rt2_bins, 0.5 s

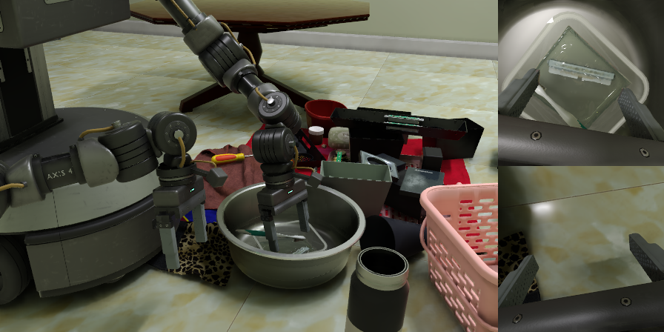R 403 -177 162, 17 -19 -97, -1 -98 19, 110. L 542 52 68, 23 -11 -97, -45 -89 0, 96. Camera 712 -818 656, -26 86 -43, 96 29 0

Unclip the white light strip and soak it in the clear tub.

0 128 128 128 128 128 128 0 129 128 191 128 128 128 1
